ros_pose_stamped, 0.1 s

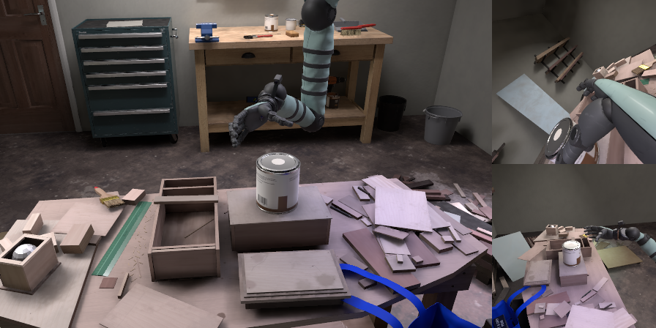R 470 -124 243, 87 46 -16, 47 -88 0, 96, tips 15 -30 113, 28 123 113, 5 124 114, -18 124 110, -43 117 92. Base. Camera 1453 -13 662, -87 -14 -47, -16 99 -1
pose: {position: {x: 0.4702, y: -0.1240, z: 0.2431}, orientation: {x: -0.739, y: -0.183, z: -0.630, w: 0.156}}
gripper: {position: 0.0960}
thumb: {thumb_x: 0.0148, thumb_y: -0.0303, thumb_z: 0.1127}
index: {index_x: 0.0279, index_y: 0.1232, index_z: 0.1126}
middle: {middle_x: 0.0050, middle_y: 0.1239, middle_z: 0.1136}
ring: {ring_x: -0.0179, ring_y: 0.1238, ring_z: 0.1103}
little: {little_x: -0.0430, little_y: 0.1166, little_z: 0.0919}
base: {forward: 0.0000, left: 0.0000, turn_left: 0.000}

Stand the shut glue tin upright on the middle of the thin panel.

finished: true
